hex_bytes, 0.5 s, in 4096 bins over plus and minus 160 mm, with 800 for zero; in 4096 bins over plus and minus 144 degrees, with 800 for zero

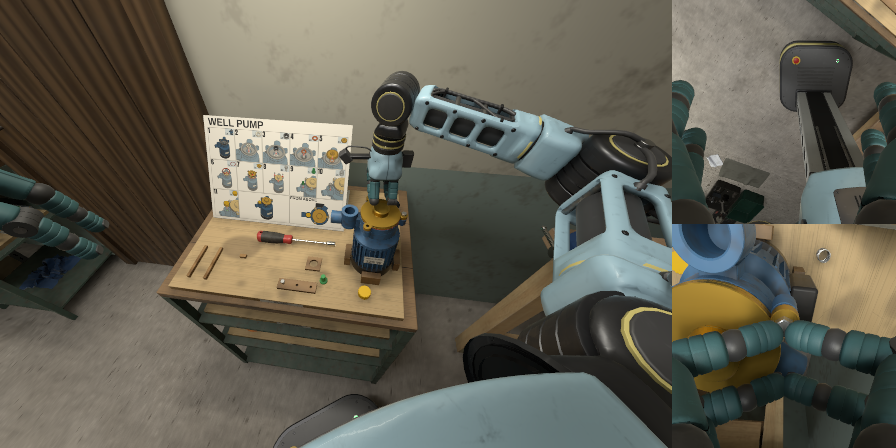R 98 383 413, 0 100 0, 2 0 100, 0, tips 19 -8 109, 19 8 109, -19 6 107, -19 -5 107. L -305 188 123, 0 100 0, 91 0 41, 112, tips 19 66 131, 19 -66 131, -19 -66 131, -19 66 131. Base. Head -24 49. Camera 1393, 0 75 66, 100 0 0

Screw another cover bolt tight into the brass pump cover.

8198597FE8018006B7F1280077983E8008AA85B80087983B80078783B800800800800800800000800800800800800800800800800800800800800800800800800
